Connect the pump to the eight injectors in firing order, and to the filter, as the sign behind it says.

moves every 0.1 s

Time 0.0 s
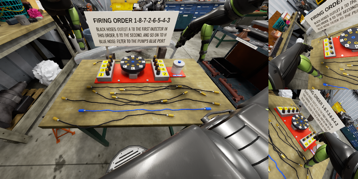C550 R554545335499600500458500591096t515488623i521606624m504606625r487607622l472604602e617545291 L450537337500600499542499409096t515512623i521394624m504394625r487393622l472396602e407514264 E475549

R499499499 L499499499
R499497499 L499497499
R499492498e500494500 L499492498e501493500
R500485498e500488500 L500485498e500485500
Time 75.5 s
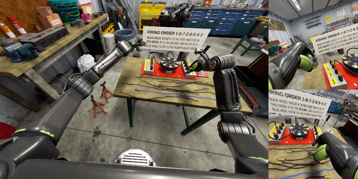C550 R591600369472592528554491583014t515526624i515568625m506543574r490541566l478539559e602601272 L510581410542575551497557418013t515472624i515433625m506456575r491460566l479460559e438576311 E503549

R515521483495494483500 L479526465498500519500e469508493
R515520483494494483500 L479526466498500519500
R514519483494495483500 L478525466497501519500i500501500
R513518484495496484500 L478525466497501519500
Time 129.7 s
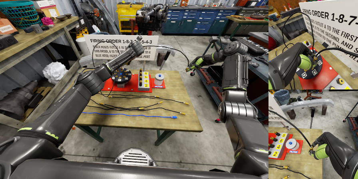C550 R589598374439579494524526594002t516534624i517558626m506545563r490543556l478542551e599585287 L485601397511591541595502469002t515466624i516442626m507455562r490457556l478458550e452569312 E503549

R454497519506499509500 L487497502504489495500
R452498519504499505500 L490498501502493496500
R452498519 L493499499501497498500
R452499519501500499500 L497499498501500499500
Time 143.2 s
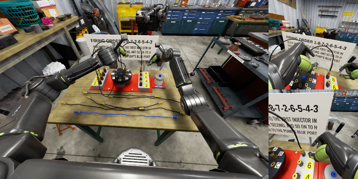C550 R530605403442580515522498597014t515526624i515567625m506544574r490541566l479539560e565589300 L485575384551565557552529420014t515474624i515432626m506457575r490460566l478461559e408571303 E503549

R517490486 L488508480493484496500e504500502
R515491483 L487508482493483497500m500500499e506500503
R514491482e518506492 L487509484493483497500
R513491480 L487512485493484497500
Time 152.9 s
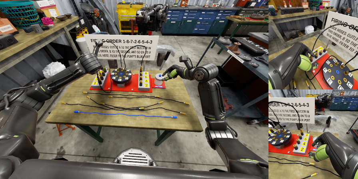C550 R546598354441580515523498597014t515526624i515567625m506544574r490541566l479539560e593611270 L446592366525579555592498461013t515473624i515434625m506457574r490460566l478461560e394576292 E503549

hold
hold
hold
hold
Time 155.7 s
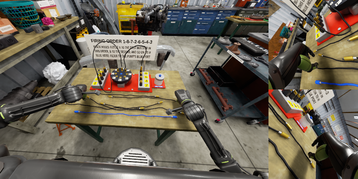C550 R575632337534586538488464592014t515526624i515567625m506544574r490541566l479539560e597621232 L416627336471595506522513403014t515474624i515433625m506457574r490460566l478461560e373570264 E503549

R502503496494506485500 L498509485496505517500
R501503496493506485500 L498509485495505518500
R500502496492506485500 L499509486495504517500
R500502497492506486500 L499509487495503516500
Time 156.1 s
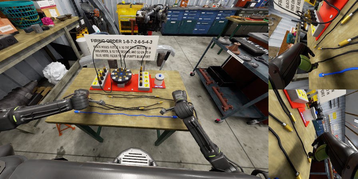C550 R576633335555580525489477597014t515526624i515567625m506544574r490541566l479539560e592624238 L414631330448585502512510401014t515474624i515433625m506457574r490460566l478461560e376574268 E503549

R500503498492505487500 L500508489495503515500
R499503498493504489500 L500507490496503514500
R499503498494504491500 L500506492496502512500
R500502498494503492500 L501505494497501509500
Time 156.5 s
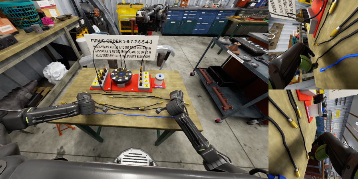C550 R576634334569572513493489599014t515526624i515567625m506544574r490541566l479539560e587625245 L413634326432574500507506400014t515474624i515433625m506457574r490460566l478461560e379579271 E503549

R500502499495502493500 L501504496497501507500
R500502499496502494500 L501504497497501507500e506503508
R499503499496501496500 L501503498498501506500
R500502500497501497500 L501502498499501505500
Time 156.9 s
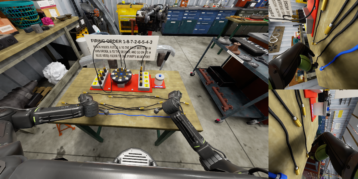C550 R576635334574566507494496600014t515526624i515567625m506544574r490541566l479539560e585625248 L413635325426567498505503400014t515474624i515433625m506457574r490460566l478461560e382581274 E503549

R500502499498501497500 L501502498499500504500
R500502499498501497500 L501501499499500503500
L500500499499500502500
hold
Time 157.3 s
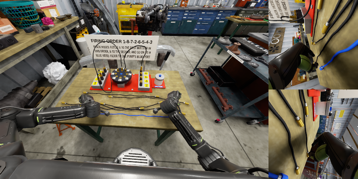C550 R576636334577564505495498600014t515526624i515567625m506544574r490541566l479539560e584626249 L413636325423564497505502400014t515474624i515433625m506457574r490460566l478461560e383582275 E503549

L501499499
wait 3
R501499499 L501499499
R502499499
L501499499
hold
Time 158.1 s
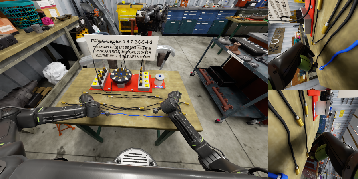C550 R576636334577564505495498600014t515526624i515567625m506544574r490541566l479539560e584626249 L413636325423564497505502400014t515474624i515433625m506457574r490460566l478461560e383582276 E503549

hold
hold
B494507495
B484518487
L498499497 B474530478
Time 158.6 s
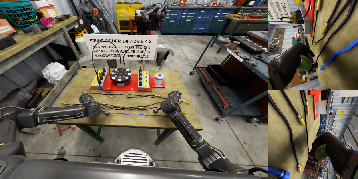C550 R576637333576565504495499600014t515526624i515567625m506544574r490541566l479539560e582625247 L412636324423563497505501400014t515474624i515433625m506457574r490460566l478461560e381582274 E503549

B468537474
B467538473
B472532477
B481522484
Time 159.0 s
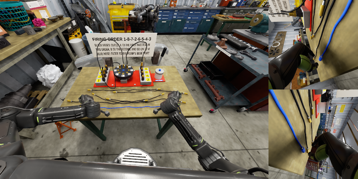C550 R577635334577564505495498600014t515526624i515567625m506544574r490541566l479539560e586626251 L414636326423564498505502400014t515474624i515433625m506457574r490460566l478461560e385582278 E503549

B493508494
hold
R505503503
hold
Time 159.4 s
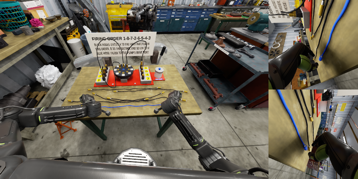C550 R577637334576564504495499600014t515526624i515567625m506544574r490541566l479539560e584625248 L414636325423564497504502400014t515474624i515433625m506457574r490460566l478461560e383583276 E503549

hold
hold
hold
hold
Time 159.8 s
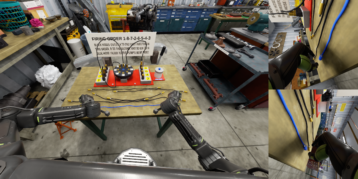C550 R577636334577564505495498600014t515526624i515567625m506544574r490541566l479539560e585626249 L413636325423564498505502400014t515474624i515433625m506457574r490460566l478461560e383582276 E503549

hold
hold
R501505498 L501504499
R501510498500501500500 L501509499
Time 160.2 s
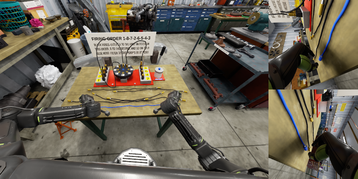C550 R576637333577564505495498600014t515526624i515567625m506544574r490541566l479539560e584626249 L413637325423564497505502400014t515474624i515433625m506457574r490460566l478461560e383583276 E503549

R501511498 L501511499
R501510499 L501509499
R501508499 L501507499
R501506500 L501505499500501500500
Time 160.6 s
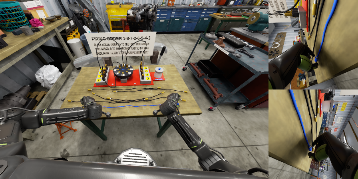C550 R577642333577564504496499600014t515526624i515567625m506544574r490541566l479539560e584626247 L414641325423564497505502400014t515474624i515433625m506457574r490460566l478461560e384585276 E503549

R501504499 L500504499
R501503499 L500503499
hold
Rt501500500
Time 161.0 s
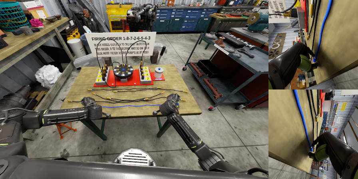C550 R577643334577564504496498600014t514526624i515567625m506544574r490541566l479539560e584626247 L414643325423564498504502400014t514474624i515433625m506457574r490460566l478461560e385585276 E503549

Rt501505500i500495500 Lt502495500i500504500
hold
Ri500495500 Li500505500
Rt501504500i500494500 Lt501495500i500505500
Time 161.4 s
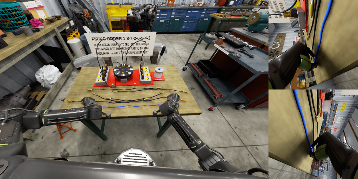C550 R577643334577564504496498600008t514530624i515563626m506544574r490541566l479539560e584626247 L414643325423564498504502400009t514470624i515436626m506457574r490460566l478461560e384585276 E503549

Rt501504500i500494500 Li500506500
Rt501504500i501493499 Lt502496500i501506500
Rt501504500i501492499 Lt501495500i501507500
R500501498t501505500i501492499 Li501508499
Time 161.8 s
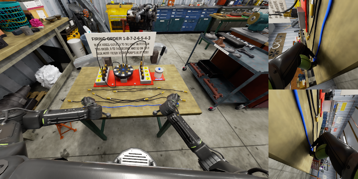C550 R577643334577564504496498600004t514533625i515559626m506544574r490541566l479539560e584626247 L414643326423564498504502400003t514466625i515439627m506457574r490460566l478461560e384585276 E503549

Rt501504499i501493498l500500499 Lt501495500i501509499
Rt502509497i502489496m500500497r500500498l500500497 Lt501496498i501508497m500500499
Rt503513495i503485494r500500497l501500497 Lt502491497i502513496m500500497r500500498l501499498
Rt502513496 Lt502487495i503516493r500500497
